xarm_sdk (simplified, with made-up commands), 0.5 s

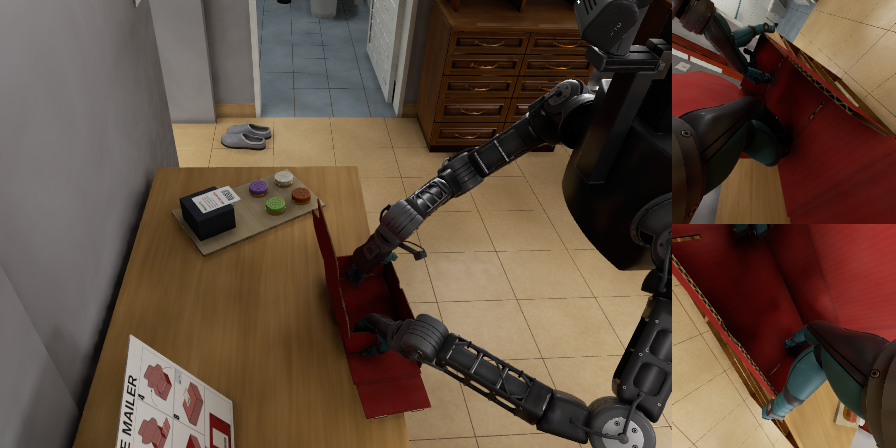R 502 -99 44, -26 -49 -83, 87 25 -42, 96, tips 16 -9 123, 23 104 125, 6 106 125, -11 40 66. L 548 129 14, 44 2 -90, -13 99 -5, 0, tips 13 -45 121, 20 -56 124, 3 -58 125, -13 -60 122. Base. Camera 719 830 1017, -9 -75 -66, -100 8 5
right.set_servo_cartesian([502.0, -98.6, 43.7, -153.3, 21.3, 116.1])
right.set_gripper_position(850)
right.move_thumb(15.7, -9.1, 122.7)
right.move_index(23.3, 104.3, 124.8)
right.move_middle(6.3, 106.5, 125.4)
right.move_ring(-10.5, 40.3, 66.0)
left.set_servo_cartesian([548.1, 128.9, 14.2, -176.9, 25.6, -170.9])
left.set_gripper_position(0)
left.move_thumb(13.0, -44.6, 121.3)
left.move_index(20.0, -56.5, 123.5)
left.move_middle(3.0, -58.2, 125.1)
left.move_ring(-12.7, -60.3, 122.1)
base.move(0.0, 0.0, 0.0)

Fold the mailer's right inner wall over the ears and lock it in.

right.set_servo_cartesian([505.0, -114.1, 49.7, -155.8, 20.9, 112.9])
right.move_thumb(14.8, -7.9, 123.7)
right.move_index(22.9, 106.0, 124.1)
right.move_middle(6.3, 106.4, 125.4)
right.move_ring(-7.5, 39.6, 63.9)
left.set_servo_cartesian([541.4, 140.0, -13.0, -179.8, 24.1, -171.3])
left.move_thumb(19.3, -69.6, 107.3)
left.move_index(19.9, -39.5, 117.1)
left.move_middle(4.1, -46.2, 120.1)
left.move_ring(-12.1, -53.9, 120.0)
base.move(-0.1, 0.0, 0.0)
